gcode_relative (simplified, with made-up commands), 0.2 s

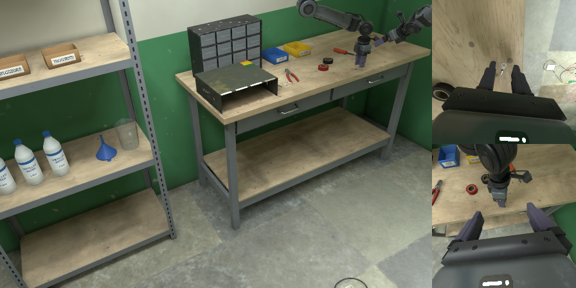R 375 -44 1109, 11 78 -61, 99 -6 11, 94. L 384 95 933, 0 0 -100, -29 -96 0, 35. Base. Camera -1198 -1258 1781, 34 74 -57, 88 -46 -7

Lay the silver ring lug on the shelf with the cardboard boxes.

T2 G91 G1 X-1.6 Y0.4 Z-9.9 A0.0 B0.0 C-3.4 S28.3
